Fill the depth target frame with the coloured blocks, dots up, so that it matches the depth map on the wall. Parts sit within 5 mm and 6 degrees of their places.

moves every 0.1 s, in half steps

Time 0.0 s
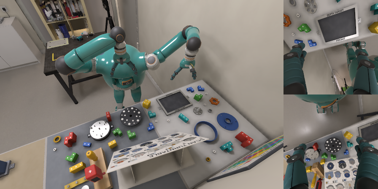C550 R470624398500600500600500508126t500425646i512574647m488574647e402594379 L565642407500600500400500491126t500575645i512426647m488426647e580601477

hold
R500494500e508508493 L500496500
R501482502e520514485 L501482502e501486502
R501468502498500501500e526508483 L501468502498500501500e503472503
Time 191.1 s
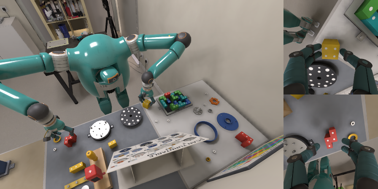C550 R388667321500600499400500494057t500463645i512536646m488536646e324583352 L505681385501600499584499446046t500532645i512469647m488469647e557590427

Lt500495500i500505500m500505500
L500500500499500498500t500495500i500505500m500506500
Lt500495500i500505500
Lt500497499i500502499m500503499
L502496499t500491497i500506498m500506498
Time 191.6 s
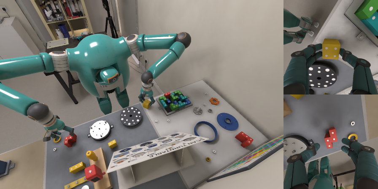C550 R388667321500600499400500494057t500463645i512536646m488536646e324582352 L504681385502600499584498446040t500529646i512472647m488472647e556590427

L508478493t500485495i500510497m500511497
L520454483t500484495i500511497m500512497e501470521
L539428470500502500500i500512498e501460535
L557416462500508500500i500512497m500513497e504464545
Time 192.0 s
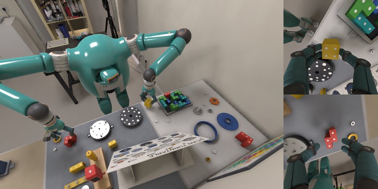C550 R388667321500600499400500494057t500463645i512536646m488536646e324583352 L509672381502600499584498446038t500528645i512472646m488472647e557585431

L574424463500526500500
L585446472500544500500
L594466479500554500500
L599486486500558500500
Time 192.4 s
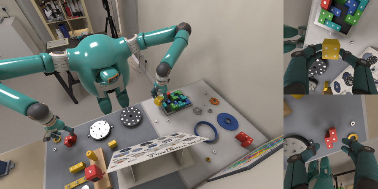C550 R388667321500600499400500494057t500463645i512536646m488536646e324583352 L526659375500600499566499425038t500528645i512473646m488473647e558583441

L594508492499552498500
L583524496499540498500
L552532498499524498500
L521532499
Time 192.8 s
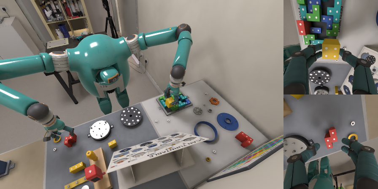C550 R388667321500600499400500494057t500463645i512536646m488536646e324583352 L543663374500600500541500409038t500528645i512473646m488473647e560586445

L504522499
L500514500
hold
hold
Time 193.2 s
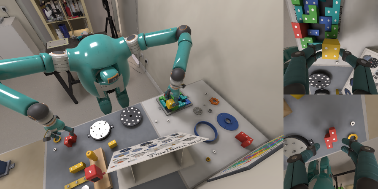C550 R388667321500600499400500494057t500463645i512536646m488536646e324583352 L544667374501600499541499409038t500528645i512473646m488473647e560588444

hold
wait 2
L499504496503498501500e497494492
L496510495503494503500
L497512497
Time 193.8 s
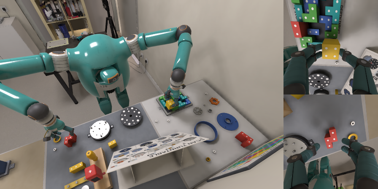C550 R388667321500600499400500494057t500463645i512536646m488536646e324583352 L543668374500600500543500410038t500528645i512473646m488473647e560587443

L500512500
L503516501500502500500
L503522501500504500500
L501524502
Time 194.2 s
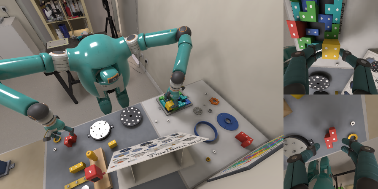C550 R388667321500600499400500494057t500463645i512536646m488536646e324583352 L543671374499600501542501409038t500528645i512473646m488473647e560588442

L499524503
L499524503
L499524503
L500520500
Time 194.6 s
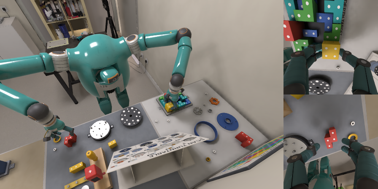C550 R388667321500600499400500494057t500463645i512536646m488536646e324583352 L543677374499600501542501409038t500528645i512473646m488473647e561590441

L499516498
L499512498
L500508500
L500504500
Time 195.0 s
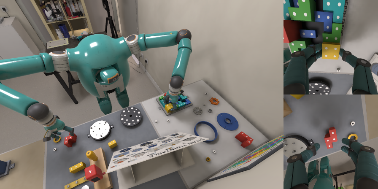C550 R388667321500600499400500494057t500463645i512536646m488536646e324583352 L543679374500600501542501409038t500528645i512473646m488473647e561592440

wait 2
L500502500t500489497i500509498m500509498
Lt500496499i500503499m500503499
Lt500501500i500499500m500499500
L500496500t500502500i500498500m500498500
L497472499t500503500i500497500m500497500
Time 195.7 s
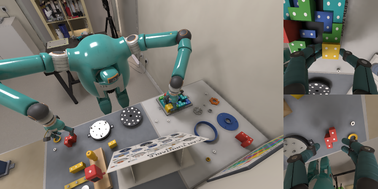C550 R388667321500600499400500494057t500463645i512536646m488536646e324583352 L543679374500600501542501409042t500530645i512471646m488471647e561592440

L489448493500504500500t500504500i500496500m500496500
L465440476500524500500t500507500i500493500m500493500
L437450458500544500500e484480453
L422470448500558500500e477486432
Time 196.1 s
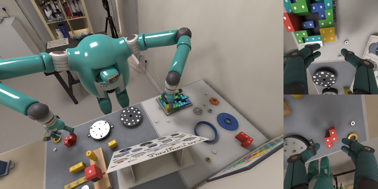C550 R388667322500600499400500494057t500463645i512536646m488536646e324583352 L534668368500600501521501402054t500536645i512465646m488465647e559588436

L417490446500566500500e475496424
L418496445500572500500
L422502450500576500500
L425498451498578501500
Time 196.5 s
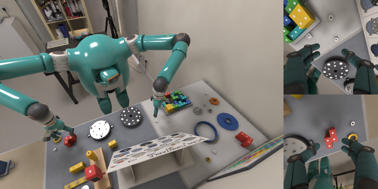C550 R388667321500600499400500494057t500463645i512536646m488536646e324583352 L517667356501600501467501406056t500537645i512464646m488464647e553588420

L427500452498578501500
L427500452498580501500
L430502454500580500500e456508439
L430500454500580500500e453506440
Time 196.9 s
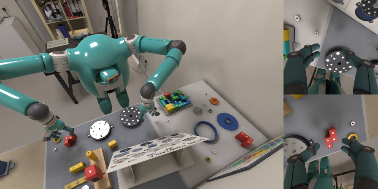C550 R388667321500600499400500494057t500463645i512536646m488536646e324583352 L501667346502600501420502440056t500537645i512464646m488464647e545591406

L430500454498582501500e452510444
L430502456498582501500e451516447
L432500455498582501500e448514450
L430500456500580500500
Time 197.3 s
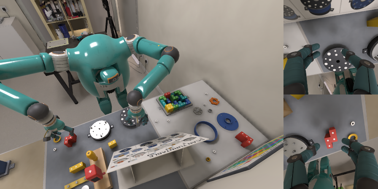C550 R388667321500600499400500494057t500463645i512536646m488536646e324583352 L486667336502600501400502497056t500537645i512464646m488464647e533593394

L427500452500580500500
L427500451498580501500
L425500451499578503500
L422500450501574502500
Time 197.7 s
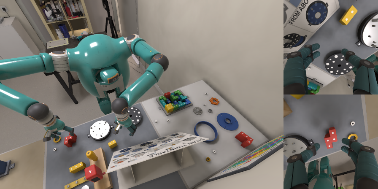C550 R388667321500600499400500494057t500463645i512536646m488536646e324583352 L470667326501600501415500552056t500537645i512464646m488464647e519597384

L419500447500570500500
L417504447498564501500
L423510452498556501500
L446518465498538501500
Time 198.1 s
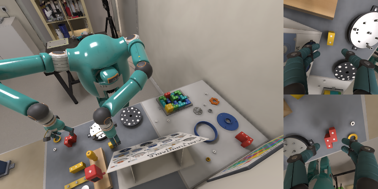C550 R388667321500600499400500494057t500463645i512536646m488536646e324583352 L453668316501600501446500584056t500537645i512464646m488464647e498603376

L470522480498522501500
L491518491
L499512498
L500506500
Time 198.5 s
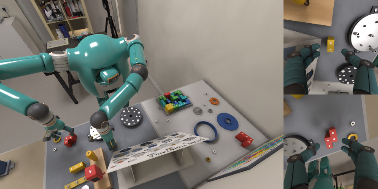C550 R388667321500600499400500494057t500463645i512536646m488536646e324583352 L451672314501600501451500587056t500537645i512464646m488464647e493606375

hold
hold
hold
L500516500t500496500i500504500m500504500
L499532498t500488500i500512500m500512500
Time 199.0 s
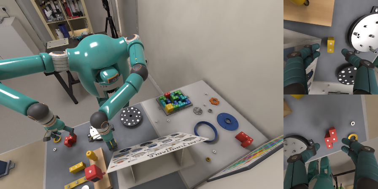C550 R388667321500600499400500494057t500463645i512536646m488536646e324583352 L451673314501600500451500587056t500537645i512464646m488464647e493606375

L499532498m500512500
L500522500t500498500i500501500m500502500
L500514500t500494499i500505499m500506499
L500510500t500499500i500501500m500502500
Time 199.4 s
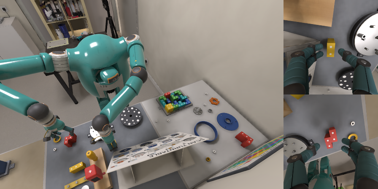C550 R388667321500600499400500494057t500463645i512536646m488536646e324583352 L451678314501600500451500587039t500528645i512472646m488472647e492610375

Lt500492499i500507499m500507499
Lt500499501i500502501m500502500
Lt500497500i500502500m500503500
Lt500502501m500499501
Lm500499500
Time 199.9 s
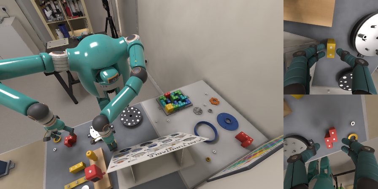C550 R388667321500600499400500494057t500463645i512536646m488536646e324583352 L451679313501600500451500587030t500524645i512477646m488477647e492610375

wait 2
L500504500t500495500i500504500m500505500
L503506501m500505500
Lt500495500
Lt500495500i500504500m500505500
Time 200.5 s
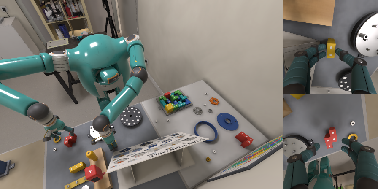C550 R388667321500600499400500494057t500463645i512536646m488536646e324583352 L451680314501600500451500587023t500520646i512480646m488481646e492610375

Lt500495500i500504500m500505500
Lt500495500i500504500
Lt500499500i500500501m500501500
L500496500t500495498i500502499m500503499
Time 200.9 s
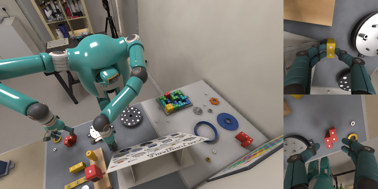C550 R388667321500600499400500494057t500463645i512536646m488536646e324583352 L451679314501600500451500587019t500518646i512482647m488483647e492610375

L500476500t500491496i500506498m500507497
L500448500t500488495i500508497m500509497
L508416506
L521402518500496500500i500509497m500509497
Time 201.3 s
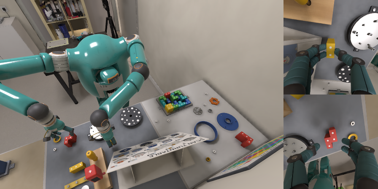C550 R388667321500600499400500494057t500463645i512536646m488536646e324583352 L452666315501600500450500587017t500517645i512482646m488483647e494604375

L549420541500486500500
L575452561502476499500
L592480573502468499500e614464544
L592494575502464499500
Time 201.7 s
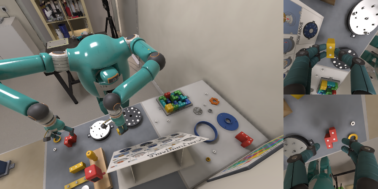C550 R388667321500600499400500494057t500463645i512536646m488536646e324583352 L468657328501600500435501576017t500517645i512483646m488483647e514594382

L590500575502462499500
L590502575502460499500
L590502573503458501500
L589502572501456502500
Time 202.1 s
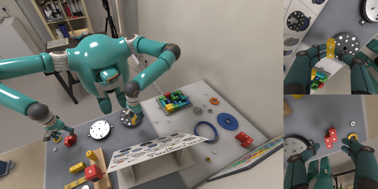C550 R388667321500600499400500494057t500463645i512536646m488536646e324583352 L487657343501600499415501553017t500517645i512483646m488483647e535590396

L587502572500454500500
L587502572502454499500e564484584
L587500570502454499500
L586498568502454499500
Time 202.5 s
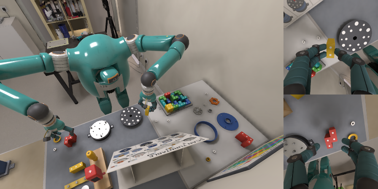C550 R388667321500600499400500494057t500463645i512536646m488536646e324583352 L506657359501600499402501521017t500517645i512483646m488483647e550588415

L587500570503454501500
L587500572503454501500
L588500574502456499500
L587500572499460498500e523492606
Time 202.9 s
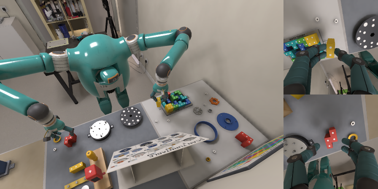C550 R388667321500600499400500494057t500463645i512536646m488536646e324583352 L525657374501600500401501488017t500517645i512483646m488483647e559587437

L590500573500462500500e514494607
L590500573500466500500e507496605
L587504570502470499500
L575504561502476499500
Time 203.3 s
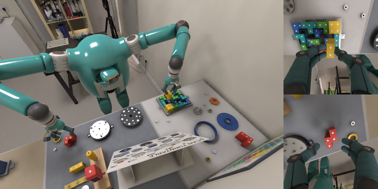C550 R388667321500600499400500494057t500463645i512536646m488536646e324583352 L544658390500600500407500464017t500517645i512483646m488483647e561587459

L552506544502484499500
L532512525500492500500
L514512510
L505508503
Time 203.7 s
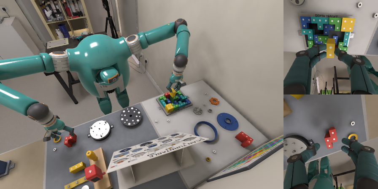C550 R388667321500600499400500494057t500463645i512536646m488536646e324583352 L550660395500600500409500459017t500517645i512483646m488483647e560587468

L499504498
L499502498
hold
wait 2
L497506499503500495500
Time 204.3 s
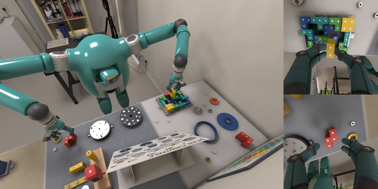C550 R388667321500600499400500494057t500463645i512536646m488536646e324583352 L550661395500600500409500459017t500517645i512483646m488483647e560587467

L496512499504500492500
L496514499
L498512501501500497500
L498516501
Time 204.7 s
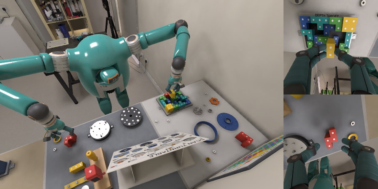C550 R388667321500600499400500494057t500463645i512536646m488536646e324583352 L549663395504600502409504459017t500517645i512483646m488483647e561588465

L500520500
L500524500
L501524502
L501524502
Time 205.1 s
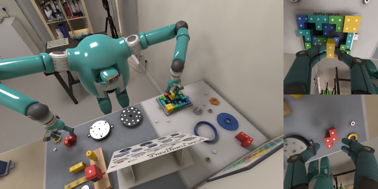C550 R388667321500600499400500494057t500463645i512536646m488536646e324583352 L549668395504600502409505459017t500517645i512483646m488483647e561589464

L503524501500502500500
L503522501
L501522502
L498528501
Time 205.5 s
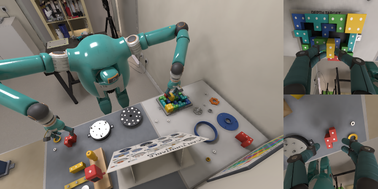C550 R388667321500600499400500494057t500463645i512536646m488536646e324583352 L550673395504600502408505460017t500517645i512483646m488483647e561590463

L497532499
L499522498
L500510500
L500504500
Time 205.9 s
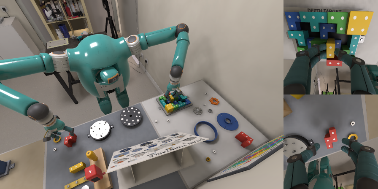C550 R388667321500600499400500494057t500463645i512536646m488536646e324583352 L549678395504600502408505460017t500517645i512483646m488483647e562592461

hold
hold
R501504497500486500500 Lt500493498i500507498m500507498
R503508495500474500500 Lt500498499i500502499m500503499
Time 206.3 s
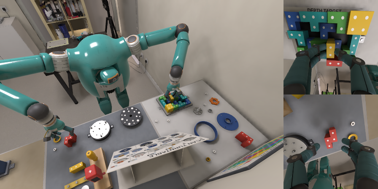C550 R388667321500600499400500490057t500463645i512536646m488536646e324583352 L549678395504600502408505460017t500517645i512483646m488483647e562592461

R502508493500474500500 Lt500501500i500499500m500499500
R502508493500482500500 L500496500t500502500i500498500m500498500
R503508495500490500500 L499476503t500503500i500496500m500496500
R501506497 L499450504t500504500i500495500m500495500
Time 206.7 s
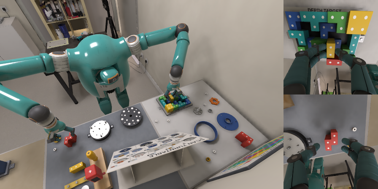C550 R388669320500600499403499476057t500463645i512536646m488536646e325584351 L549676395504600502408505460021t500519646i512481646m488481647e562591462

L499420517t500512500i500488500m500488500
R500502500 L498400532499500503500t500517500i500484500m500484500
L497392547i500487500m500486500
L496394556499502504500
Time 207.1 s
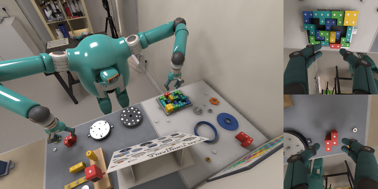C550 R388670320500600499403500476057t500463645i512536646m488536646e325584350 L549656401503600501408503460050t500534646i512467647m488467647e559587474

L497394560
L497394560501500504500
L496400556
L496408552501500502500e484508541
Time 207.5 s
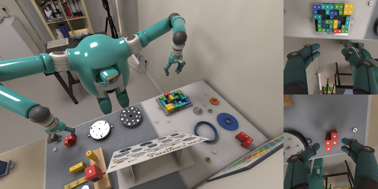C550 R388670320500600499403500476057t500463645i512536646m488536646e325584350 L547634414501600500408501461056t500537646i512464646m488464647e553585488

L497428541501500502500
L499450528
L501476515
hold
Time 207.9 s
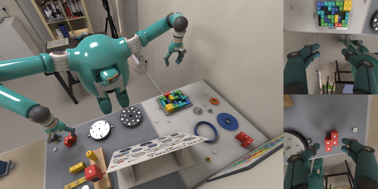C550 R388670320500600499403500476057t500463645i512536646m488536646e325584350 L547622421500600500408500461056t500537646i512464646m488464647e551586493

L500500500
hold
R500502500
R500520500t500504500i500497500m500497500
R498540501t500502500i500498500m500499500
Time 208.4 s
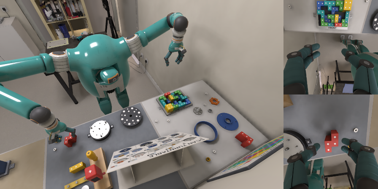C550 R388673320500600499403500476054t500464645i512535646m488535646e325584350 L547622421500600500408500461056t500537646i512464646m488464647e551586492

R497542499t500504500i500497500m500497500
R499532498t500499500i500499500m500500501
R500520500t500499500
R500512500t500499500i500501500m500501500
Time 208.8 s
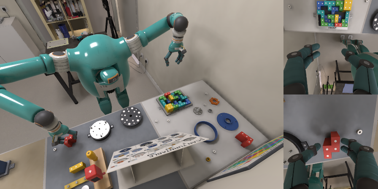C550 R388679320500600499403500476053t500464645i512534647m488535647e327587348 L547622421500600500408500461056t500537646i512464646m488464647e551586492

hold
R500502500
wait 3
R500502500t500505500i500495500m500495500
R499504503
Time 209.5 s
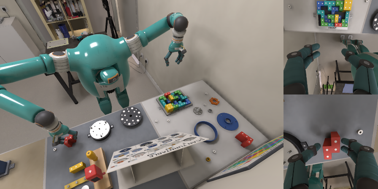C550 R388679320500600499403500476052t500465645i512534647m488534647e327587348 L547622421500600500408500461056t500537646i512464646m488464647e551586492

R499504503t500505500i500495500m500495500
Rt500505500i500495500m500495500
Rt500505500i500495500m500495500
Rt500505500i500495500m500495500
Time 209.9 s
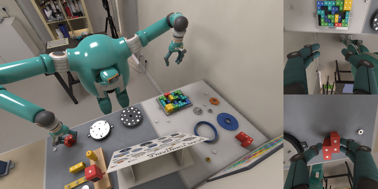C550 R388680320500600499403500476041t500471646i512528647m488529647e327587348 L547622421500600500408500461056t500537646i512464646m488464647e551586492

Rt500503499i500498499m500498499
R500496500t500508497i500494498m500494498
R500478500t500514496i500489497m500490497
R502454499t500515495i500488497m500488497e496480512
R506426500t500515496e493474517
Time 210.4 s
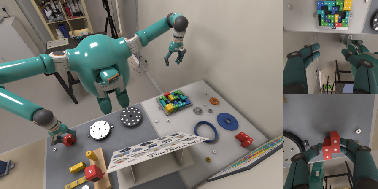C550 R388675320500600499403500476039t500472645i512528646m488528646e326585349 L547622421500600500408500461056t500537646i512464646m488464647e551586492

R518408503e495470516
R549418509e523470494
R581442515
R597472518
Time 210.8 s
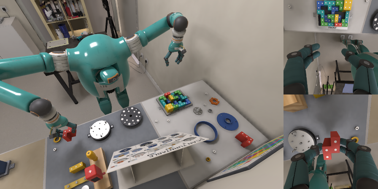C550 R398659322500600498403500476038t500472645i512528646m488528646e330579348 L547622421500600500408500461056t500537646i512464646m488464647e551586492

R596490517
R576500513
R549500509
R525500506
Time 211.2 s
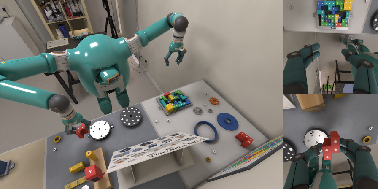C550 R414658325499600499403499476038t500472645i512528646m488528646e344578341 L547622421500600500408500461056t500537646i512464646m488464647e551586492

hold
R500500500
hold
hold
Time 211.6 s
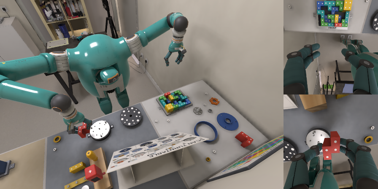C550 R415658325500600499403499476038t500472645i512528646m488528646e345578341 L547622421500600500408500461056t500537646i512464646m488464647e551586492

B501503505
B503508513
B505514523
B507520531
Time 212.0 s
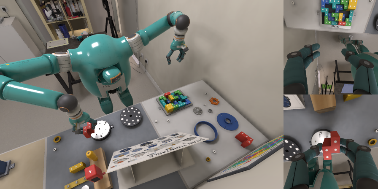C550 R424658325500600499404500472038t500472645i512528646m488528646e351578338 L552622427500600500410500456056t500537646i512464646m488464647e552586497

B509525539
B510529546
B511533552
B512535555
